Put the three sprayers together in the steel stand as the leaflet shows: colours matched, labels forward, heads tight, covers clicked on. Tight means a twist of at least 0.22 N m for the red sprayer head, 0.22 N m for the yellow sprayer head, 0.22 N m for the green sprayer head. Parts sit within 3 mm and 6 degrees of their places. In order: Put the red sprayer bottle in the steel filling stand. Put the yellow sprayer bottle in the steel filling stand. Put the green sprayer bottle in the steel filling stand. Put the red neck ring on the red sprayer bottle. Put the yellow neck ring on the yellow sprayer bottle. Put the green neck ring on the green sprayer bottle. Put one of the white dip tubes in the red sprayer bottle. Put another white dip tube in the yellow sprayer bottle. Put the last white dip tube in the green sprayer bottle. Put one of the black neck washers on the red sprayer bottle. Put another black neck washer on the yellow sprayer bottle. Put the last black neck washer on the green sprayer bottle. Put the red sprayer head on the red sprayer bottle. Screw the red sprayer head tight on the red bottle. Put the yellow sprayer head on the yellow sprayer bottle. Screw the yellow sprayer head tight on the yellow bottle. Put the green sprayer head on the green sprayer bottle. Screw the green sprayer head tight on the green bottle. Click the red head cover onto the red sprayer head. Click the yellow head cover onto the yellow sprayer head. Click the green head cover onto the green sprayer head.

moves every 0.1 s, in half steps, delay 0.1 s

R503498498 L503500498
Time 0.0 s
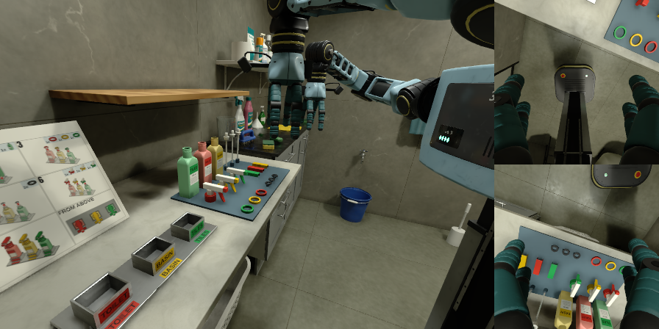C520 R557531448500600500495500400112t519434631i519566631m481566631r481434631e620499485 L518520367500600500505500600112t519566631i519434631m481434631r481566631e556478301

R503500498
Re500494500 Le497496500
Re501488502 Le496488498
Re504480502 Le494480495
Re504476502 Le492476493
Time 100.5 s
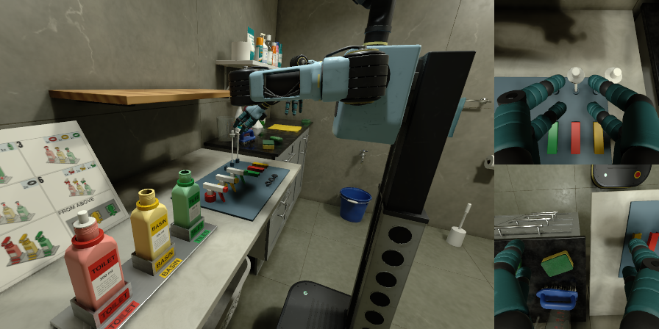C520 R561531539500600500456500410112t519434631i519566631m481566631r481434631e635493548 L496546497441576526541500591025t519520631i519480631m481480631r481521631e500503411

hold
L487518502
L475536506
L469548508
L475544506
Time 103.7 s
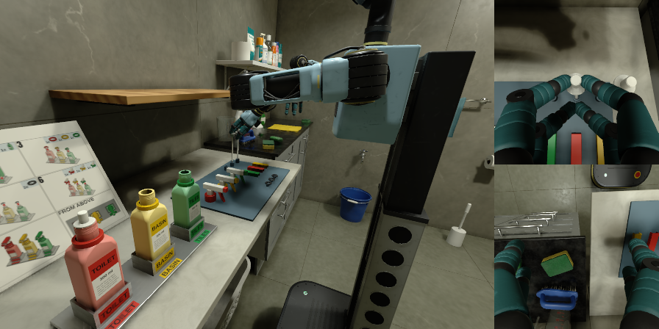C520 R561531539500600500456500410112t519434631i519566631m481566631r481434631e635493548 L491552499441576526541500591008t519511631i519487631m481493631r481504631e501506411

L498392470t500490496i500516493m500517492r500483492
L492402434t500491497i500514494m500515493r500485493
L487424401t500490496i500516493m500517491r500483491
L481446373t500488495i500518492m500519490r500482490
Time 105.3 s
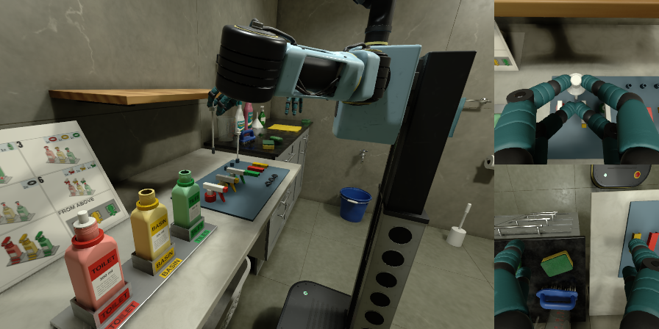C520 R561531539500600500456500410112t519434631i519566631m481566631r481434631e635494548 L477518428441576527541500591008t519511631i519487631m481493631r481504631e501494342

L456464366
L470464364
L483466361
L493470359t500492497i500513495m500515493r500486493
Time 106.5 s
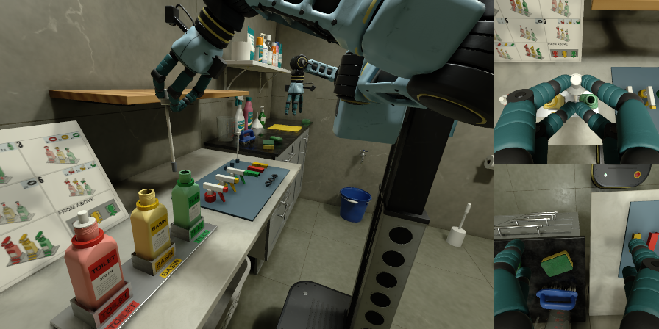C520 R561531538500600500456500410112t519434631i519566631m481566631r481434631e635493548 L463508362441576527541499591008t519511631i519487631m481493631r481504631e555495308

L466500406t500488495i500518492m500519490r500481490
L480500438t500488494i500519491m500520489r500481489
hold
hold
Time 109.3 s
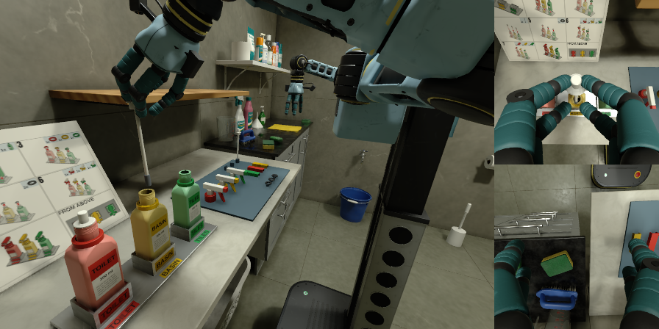C520 R561531538500600500456500410112t519434631i519566631m481566631r481434631e635493548 L457509347440575526540500592008t519511631i519487631m481486631r481511631e558495308

L504522502503500510500e521514502
L504524502
L503526500
L503518500
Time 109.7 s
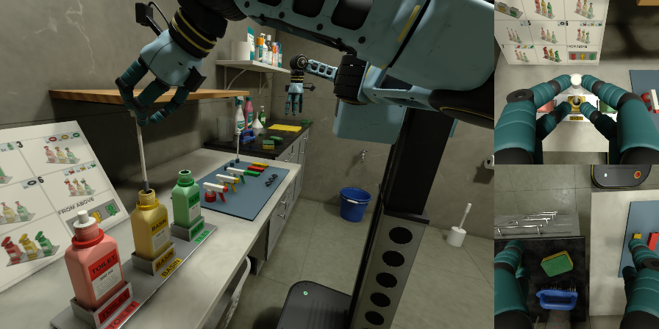C520 R561531538500600500456500410112t519434631i519566631m481566631r481434631e635493548 L457513347436572527540501592008t519511631i519487631m481486631r481511631e561496308

hold
hold
hold
hold
L502528499
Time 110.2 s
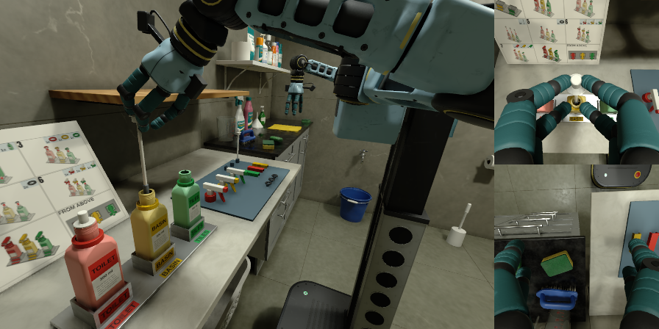C520 R561531538500600500456500410112t519434631i519566631m481566631r481434631e634493548 L458515348436572527540501592008t519511631i519487631m481486631r481511631e562497308

L500560500
L502596499
L503618500e521506502
L504628499e514508502
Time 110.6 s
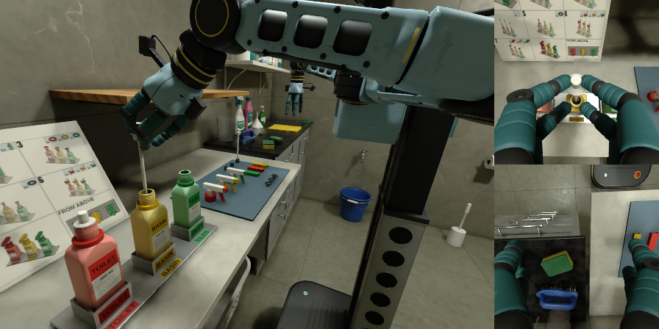C520 R561531538500600500456500410112t519434631i519566631m481566631r481434631e634493548 L457525348436572527540501592008t519511631i519487631m481486631r481511631e564497308

L504624499
L504600499
L504576499
L503554500
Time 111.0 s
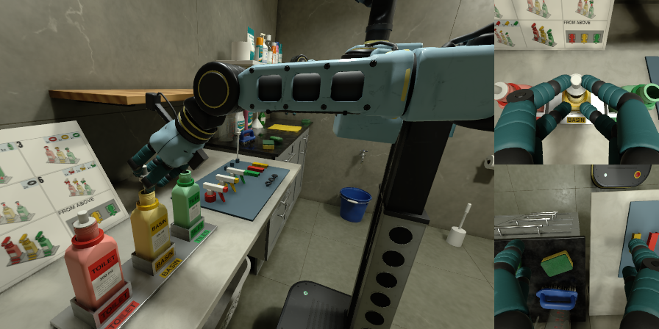C520 R561531538500600500456500410112t519434631i519566631m481566631r481434631e635493548 L457544347436572527540501592008t519511631i519487631m481486631r481512631e565497308

L503540500
L503524500
hold
hold
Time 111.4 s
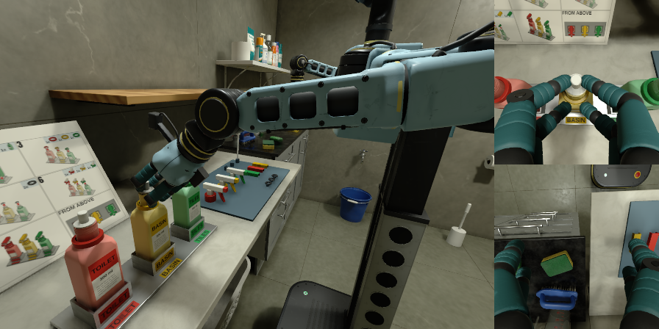C520 R561531538500600500456500410112t519434631i519566631m481566631r481434631e635493548 L457550348436572527540501592008t519511631i519487631m481486631r481512631e564497308

hold
hold
L502500499t500497499i500504499m500498500r500502500
Lt500499500i500499500m500499500r500499500
Lt500502500i500498500m500498500r500502500
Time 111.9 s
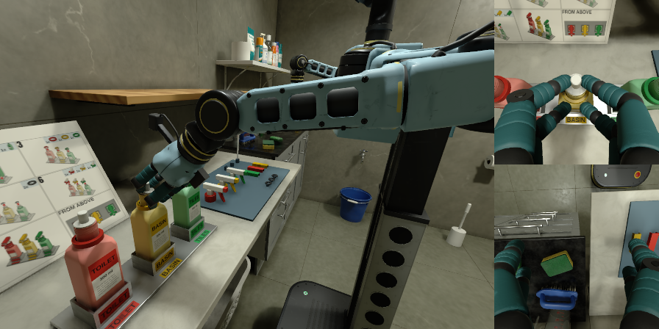C520 R561531538500600500456500410112t519434631i519566631m481566631r481434631e635493548 L457550347436572527540501592008t519511631i519487631m481485631r481512631e564497308

Lt500505500i500496500m500496500r500504500
Lt500509500i500493500m500494500r500508500
Lm500496500
Li500496500
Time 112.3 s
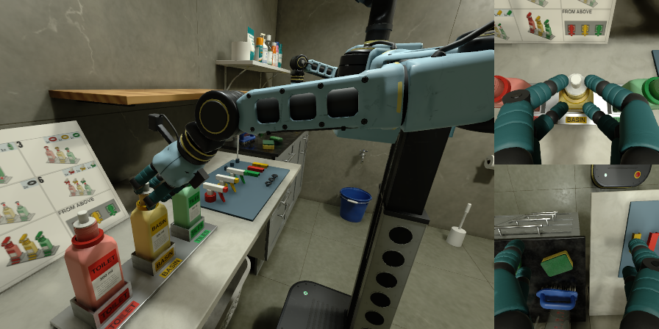C520 R561531538500600500456500410112t519434631i519566631m481566631r481434631e635493548 L457551347436572527540501592020t519518631i519482631m481481631r481517631e564497308

Lm500499500r500503500
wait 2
L506472498
L512446499e518504501
L520424517e521504502
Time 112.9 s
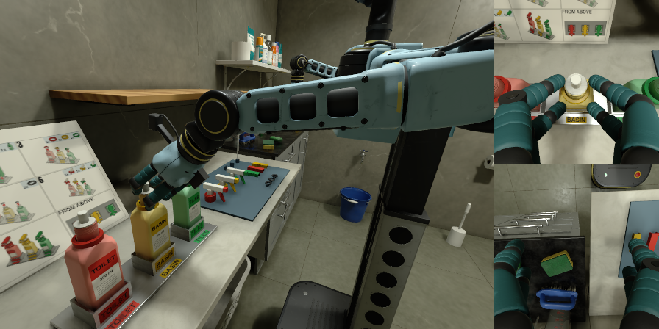C520 R561531538500600500456500410112t519434631i519566631m481566631r481434631e635493548 L458550347436572527540501592025t519521631i519479631m481480631r481521631e564497308

L528422542
L532440578
L532464608502502499500
L519484627e443494500
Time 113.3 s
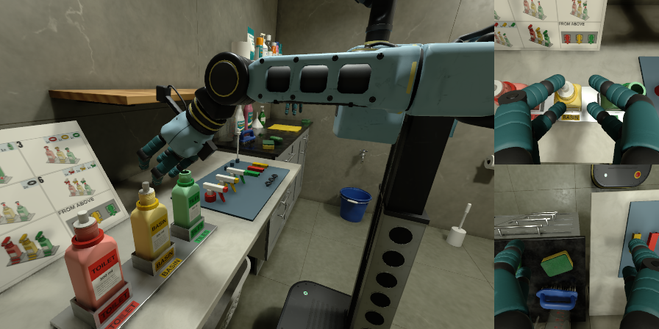C520 R561531538500600500456500410112t519434631i519566631m481566631r481434631e634493548 L461538353436572527540501592025t519521631i519479631m481480631r481521631e567497309

L502492635500500497500e409498497
Re500502500 L489496637e380502506
L483496639
L488496640
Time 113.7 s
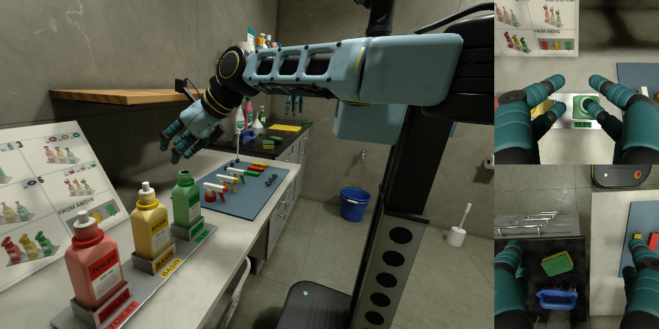C520 R561531538500600500456500410112t519434631i519566631m481566631r481434631e634493548 L463536374437573527540501592026t519521631i519479631m481480631r481521631e555496308

L497498641
L510502642500502500500
L521506641
L534508638
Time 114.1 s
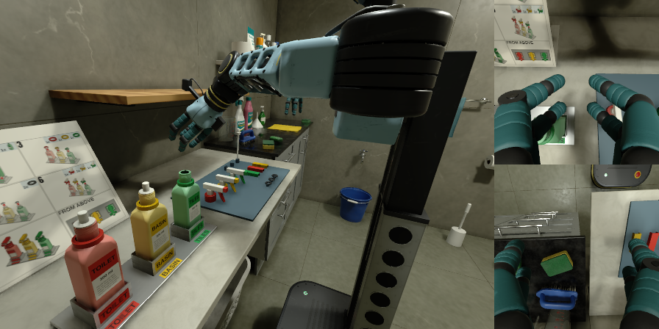C520 R561531538500600500456500410112t519434631i519566631m481566631r481434631e634493548 L461536396437573527540501592026t519521631i519479631m481480631r481521631e532496314

L545508633502500499500e380498590
L557508629e388498602
L568508624e398496612
L579510618e409500619
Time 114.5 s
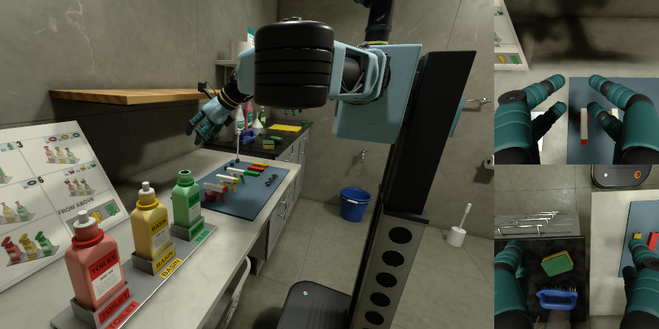C520 R561531539500600500456500410112t519434631i519566631m481566631r481434631e635493548 L467538419438574527540500592026t519521631i519479631m481480631r481521631e511496328

L587508612499502498500e418500629
L584510612
L575510613
L561510621
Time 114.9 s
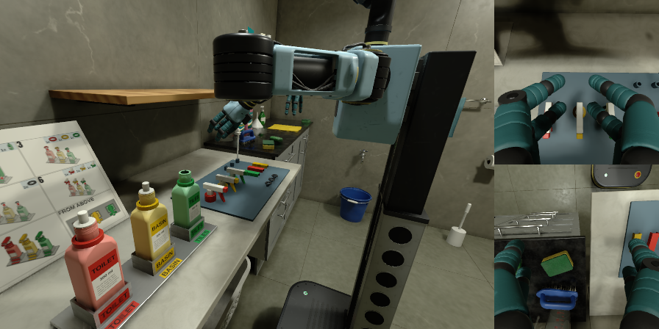C520 R561531539500600500456500410112t519434631i519566631m481566631r481434631e635493548 L480539438438574527540501591026t519521631i519479631m481480631r481521631e497496349

L552510628502500499500
L544510631500500497500
L541510634
L539510635
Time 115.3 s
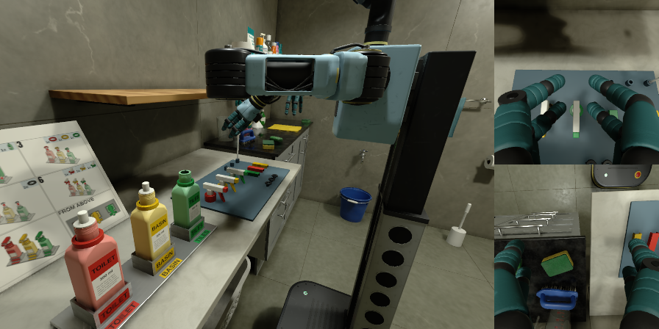C520 R561531539500600500456500410112t519434631i519566631m481566631r481434631e635493548 L488541458439575526540501592026t519521631i519479631m481480631r481521631e491497374

L539510635
L536510634502502499500
L536510634
L535510633
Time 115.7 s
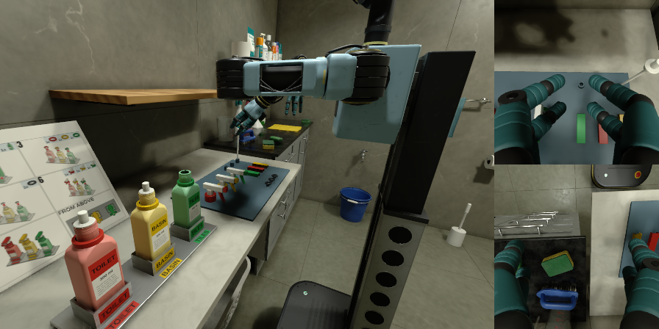C520 R561531539500600500456500410112t519434631i519566631m481566631r481434631e635493548 L494543481440576525540501592026t519521631i519479631m481480631r481521631e494499398

L536510630
L531508614502502499500
L525506591
L516502555
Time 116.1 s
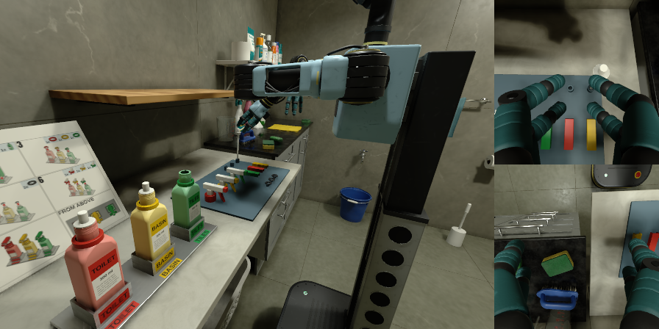C520 R561531539500600500456500410112t519434631i519566631m481566631r481434631e635493548 L500545503440576525540501592026t519521631i519479631m481480631r481521631e505500418

L507500527
hold
hold
hold
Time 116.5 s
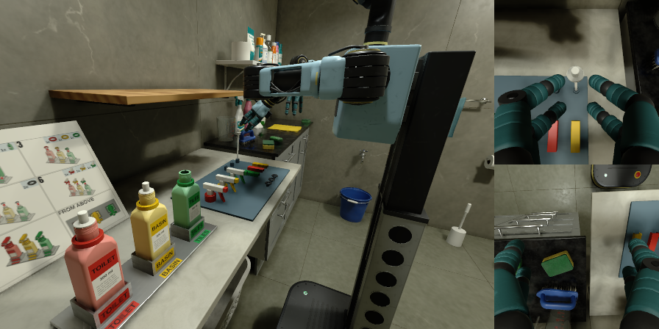C520 R561531539500600500456500410112t519434631i519566631m481566631r481434631e634493548 L502546510441576525540501592026t519521631i519479631m481480631r481521631e509500424

hold
hold
hold
L499498496
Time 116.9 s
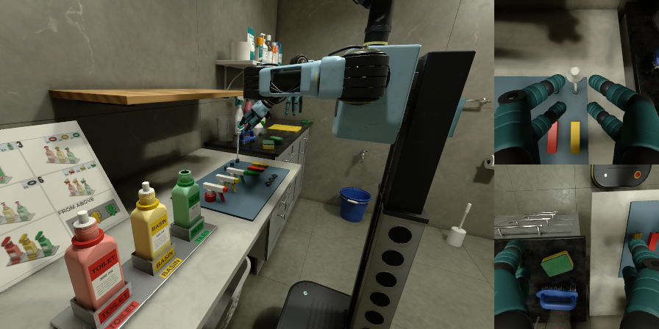C520 R561531539500600500456500410112t519434631i519566631m481566631r481434631e635493548 L502546510441576526540501591026t519521631i519479631m481480631r481521631e509500423

L498498494
hold
hold
hold
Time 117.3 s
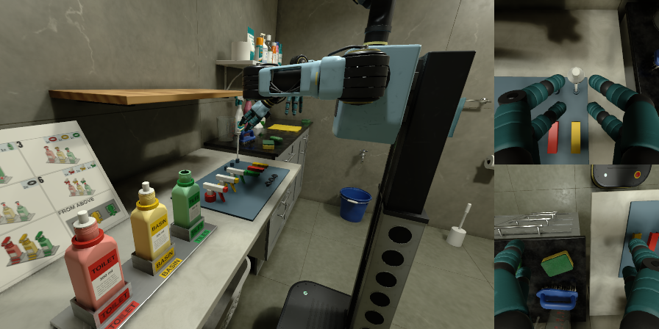C520 R561531539500600500456500410112t519434631i519566631m481566631r481434631e635493548 L502546510441576526541500591026t519521631i519479631m481480631r481521631e509500423

L487518502
L475536506
L471548508
L475544506
L487532502
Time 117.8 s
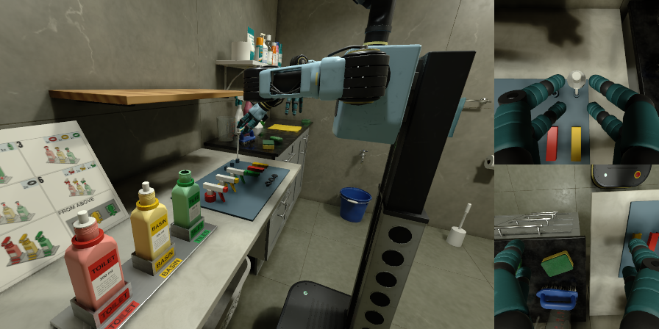C520 R561531539500600500456500410112t519434631i519566631m481566631r481434631e635493548 L498550511441576526540501591026t519521631i519479631m481480631r481521631e509502423

hold
hold
L500500497
hold
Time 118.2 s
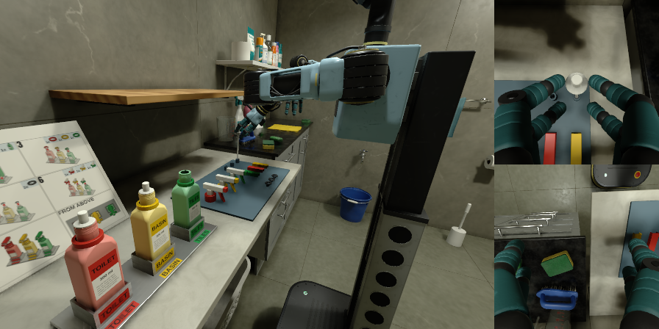C520 R561531539500600500456500410112t519434631i519566631m481566631r481434631e635493548 L497554512441576526540501591026t519521631i519479631m481480631r481521631e510504424

hold
Lt500495500i500505500m500504500r500496500
hold
Lt500495500i500505500m500504500r500496500
Lt500495500i500505500m500504500r500496500
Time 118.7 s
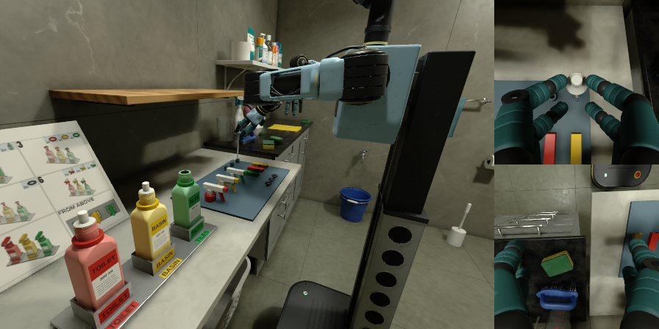C520 R561531539500600500456500410112t519434631i519566631m481566631r481434631e635493548 L497554512441576526541500591018t519517631i519483631m481482631r481518631e510504424

Lt500495500i500505500m500504500r500496500
Lt500495500i500505500m500504500r500496500
Lt500495500i500505500m500504500r500496500
Lt500501500i500501500m500504501r500496501
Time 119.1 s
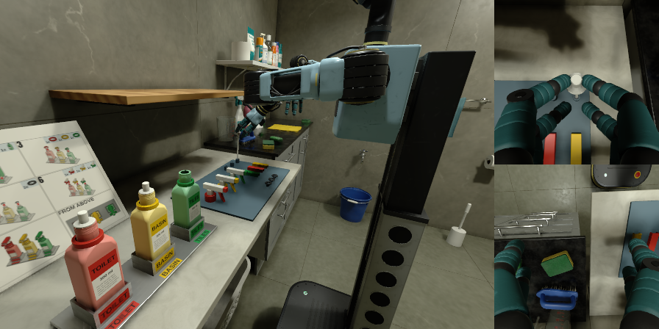C520 R561531539500600500456500410112t519434631i519566631m481566631r481434631e635493548 L497554512441576526541500591010t519512631i519487632m481487631r481514631e510504424

Lt500501499m500504500r500496500
Lm500505500r500495500
Lm500506500r500495500
Lr500495500
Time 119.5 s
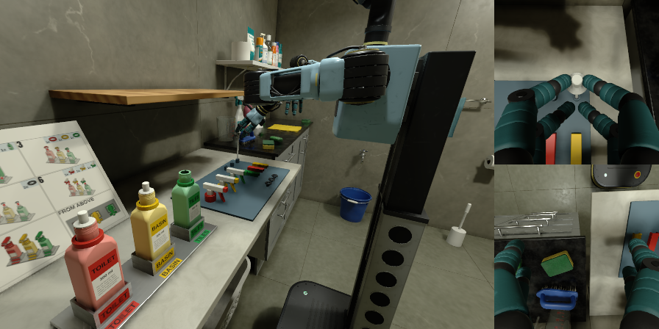C520 R561531539500600500456500410112t519434631i519566631m481566631r481434631e635493548 L497554512441576526541500591011t519514631i519487632m481491631r481509631e510504424

Lt500499500i500505499m500502499r500498499
Lt500494498i500512495m500509495r500491495
Lt500489495i500518491m500516491r500485491
Lt500487494i500519490m500517490r500483490
L500484497t500491496i500513494m500511494r500489494
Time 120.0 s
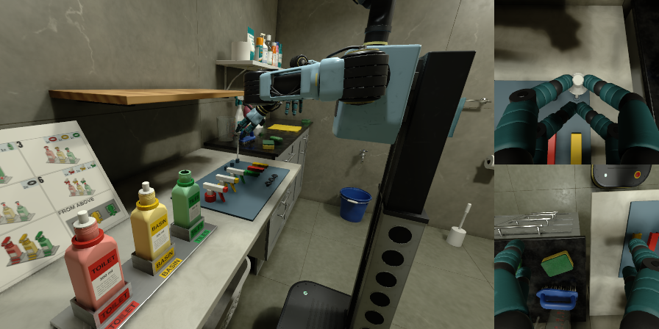C520 R561531539500600500456500410112t519434631i519566631m481566631r481434631e635493548 L497554512441576526541500591008t519513631i519489631m481494630r481506630e510504424

L500458497t500495498i500509496m500506497r500494497
L500426490
L499398481
L494396455500502500500t500494498i500510496m500508496r500493497
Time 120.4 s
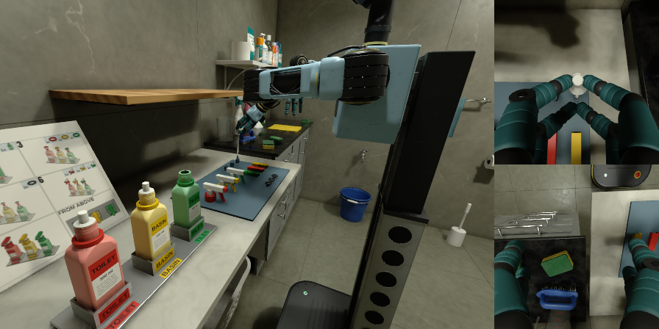C520 R561531539500600500456500410112t519434631i519566631m481566631r481434631e635493548 L496549512441576526541500591008t519513630i519489631m481494630r481506630e509501423

L487414418t500493497i500512495m500510495r500491496
L481438385500504500500t500491497i500514494m500511494r500489495
L476456366500504500500t500490496i500515493m500513493r500487494
L476464359500504500500t500489496i500517492m500515493r500485493
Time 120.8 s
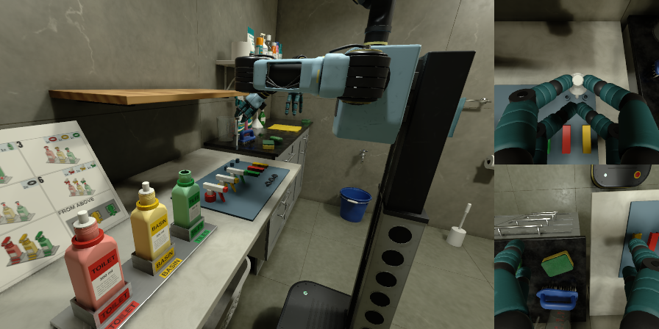C520 R561531539500600500456500410112t519434631i519566631m481566631r481434631e635493548 L495535502441576527542500591008t519513630i519489631m481495630r481506630e502494414

L476466359t500488495i500519490m500516491r500484491
L477468361497504500500
L477468361
L479470359497504500500
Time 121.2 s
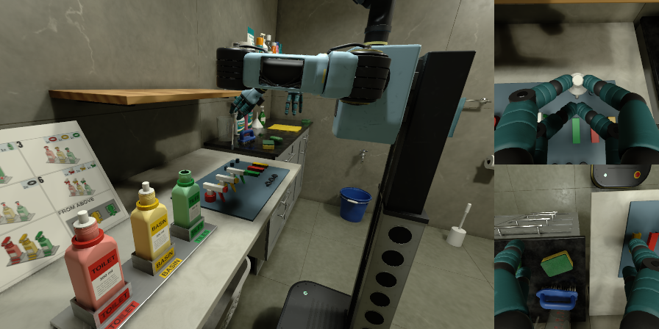C520 R561531539500600500456500410112t519434631i519566631m481566631r481434631e635493548 L491529480441575530545499590008t519513630i519489631m481495630r481505630e493492393

L476468359497504500500
L478468358497504500500
L476468359497504500500
L471468362
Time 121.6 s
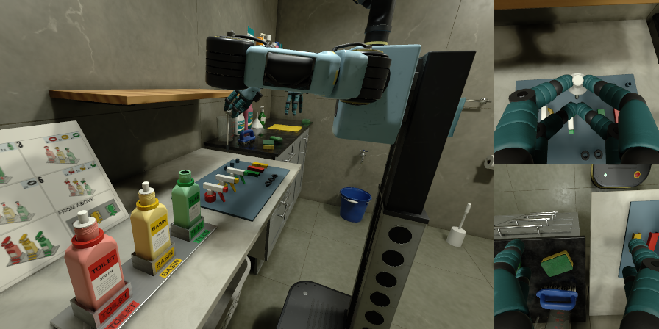C520 R561531539500600500456500410112t519434631i519566631m481566631r481434631e635493548 L487524458442576531547500588008t519513630i519489631m481495630r481505630e492491369

L458470367497504500500
L445470371
L438470374499504498500
L441468372500504500500
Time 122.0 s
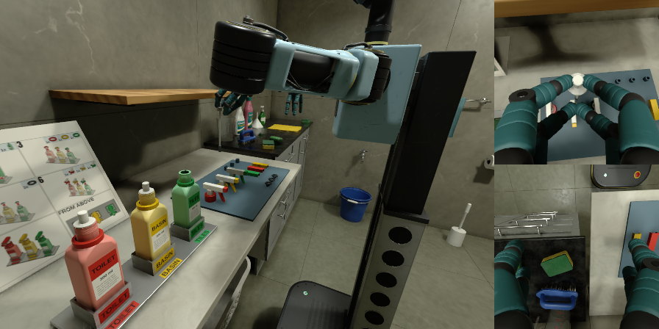C520 R561531539500600500456500410112t519434631i519566631m481566631r481434631e635493548 L481519436443576532549500587008t519513630i519489631m481495630r481505630e499491345

L449468369500504500500t500492497i500513494m500511495r500490495
L464468366498504501500t500493498i500511495m500509496r500492496
L477468363498504501500t500494498i500509496m500507497r500493497
L490470361
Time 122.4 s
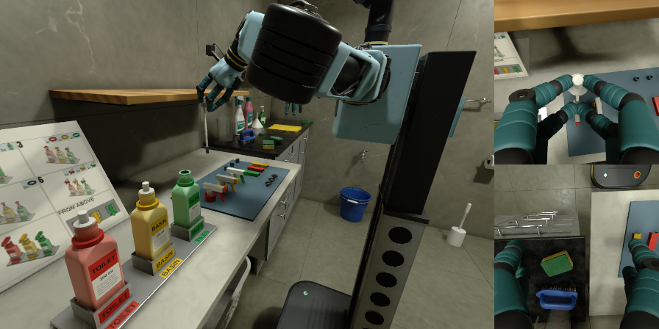C520 R561531539500600500456500410112t519434631i519566631m481566631r481434631e635493548 L472514416445576534552500586008t519513630i519489631m481495630r481506630e516492324

L502472360500504500500t500493497i500512495m500509495r500491496
L507478361500504500500t500492497i500514494m500511494r500489495e636516442
L506486362500504500500t500490496i500516493m500513493r500487493
L498494375t500489496i500517492m500515493r500485493
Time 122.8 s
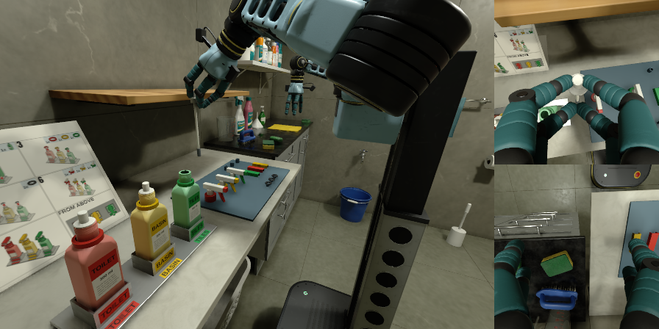C520 R561531538500600500456500410112t519434631i519566631m481566631r481434631e635493548 L471509393445576535554500584008t519513630i519489631m481495630r481506630e538493312

L486498393499502498500t500488495i500519490m500516491r500484491
L483500423499502498500
L487500455t500492497i500514494m500511495r500489495
Lt500495498i500509496m500506497r500494497
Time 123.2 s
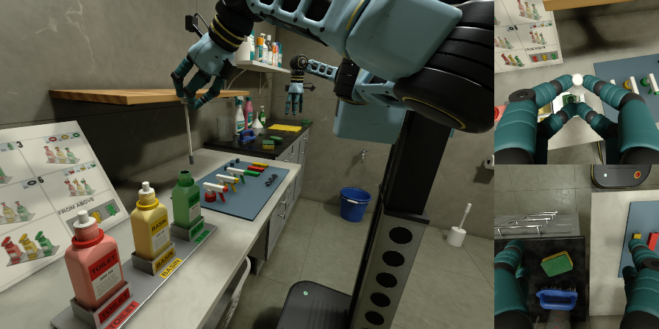C520 R561531538500600500456500410112t519434631i519566631m481566631r481434631e635493548 L470509375446576536555500583008t519513630i519489631m481495630r481506630e552496309

hold
Lr500494497
Li500509497
hold
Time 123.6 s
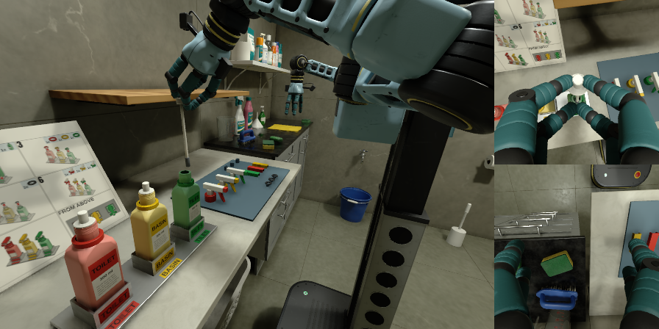C520 R561531538500600500456500410112t519434631i519566631m481566631r481434631e635493548 L469509373446576536556500583008t519513631i519489631m481494630r481506630e553496309

hold
L504500499
L506500501
hold
hold
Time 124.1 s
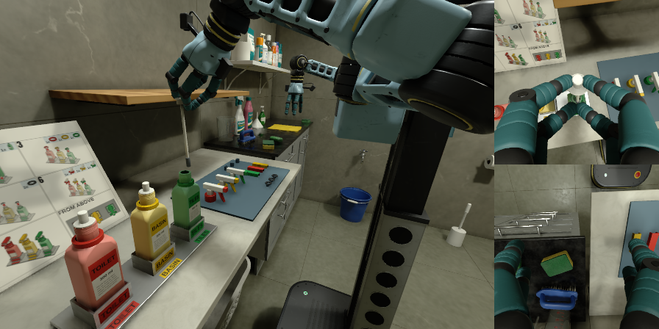C520 R561531538500600500456500410112t519434631i519566631m481566631r481434631e635493548 L469509373446576536556500583008t519513631i519489631m481494630r481506630e553496309

hold
Lt500495499i500509496m500496500r500504500
Lm500497499r500503499
hold
Lt500495498m500496500r500504500
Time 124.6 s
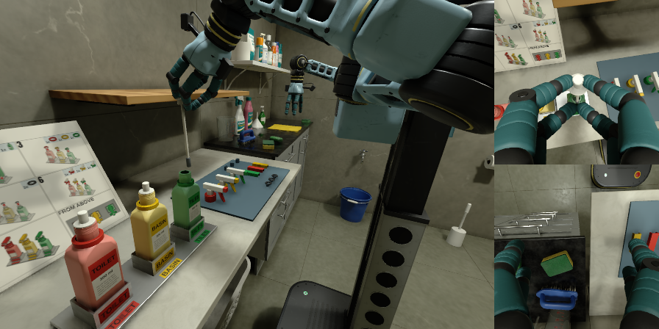C520 R561531538500600500456500410112t519434631i519566631m481566631r481434631e635493548 L469509373446576536556500583008t519513631i519489631m481492630r481508630e553496309

Lm500495501r500505501
Lm500495501r500506501
Lm500495501r500506501
hold
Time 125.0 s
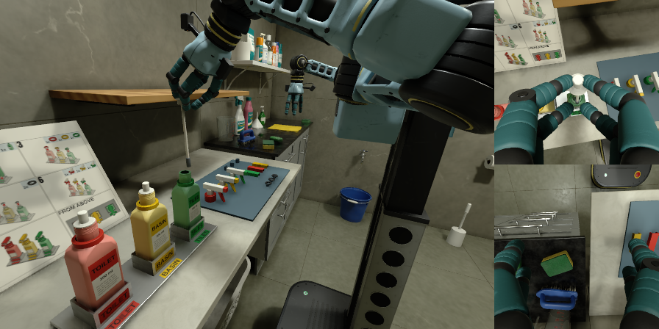C520 R561531538500600500456500410112t519434631i519566631m481566631r481434631e635493548 L469509373446576536556500583008t519513631i519489631m481488630r481513630e553496309

hold
hold
L500504500504500505500
L499510498504500509500
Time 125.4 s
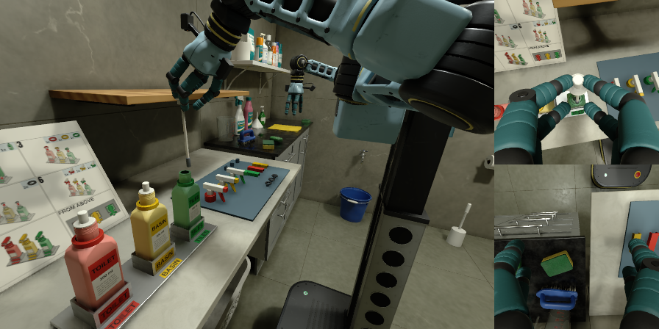C520 R561531538500600500456500410112t519434631i519566631m481566631r481434631e635493548 L469509373446576536556500583008t519513631i519489631m481485631r481517631e553496309

L499516498505500511500
L502522499505502511500
L502526499
L502528499
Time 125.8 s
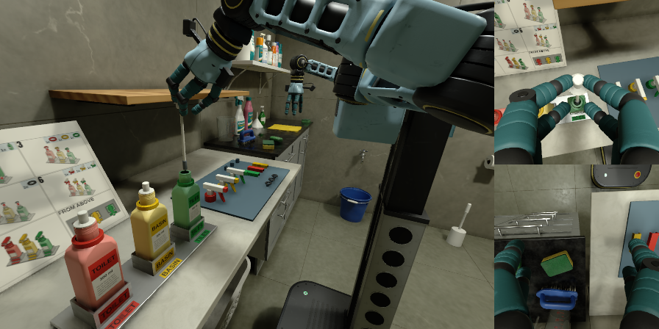C520 R561531538500600500456500410112t519434631i519566631m481566631r481434631e635493548 L468512373442572538556501583008t519513631i519489631m481485631r481517631e557497308

L502520499
hold
hold
hold
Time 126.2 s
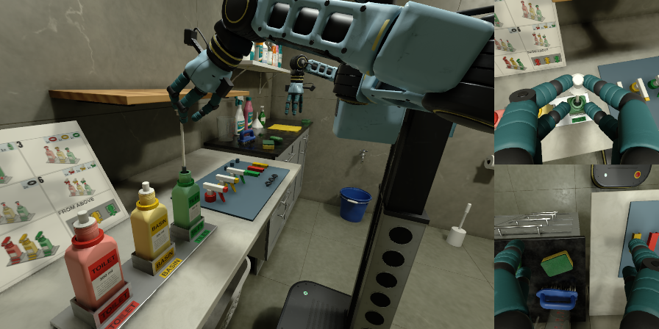C520 R561531538500600500456500410112t519434631i519566631m481566631r481434631e635493548 L468515373442571539556501583008t519513631i519489631m481485631r481517631e560497308

hold
L502526499e506508501
L502558499
L502596499
L503620498499500498500
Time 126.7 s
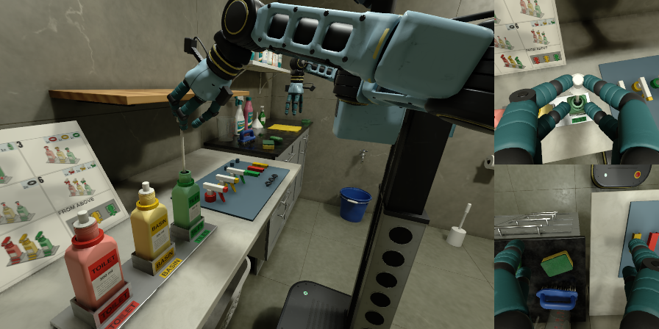C520 R561531538500600500456500410112t519434631i519566631m481566631r481434631e634493548 L468520373442571539556501583008t519513631i519489631m481485631r481517631e561498308

Re500498500 L504628499e513494501
L504624499e501496502
L504600499e496498501
Re500502500 L504576499e493498500
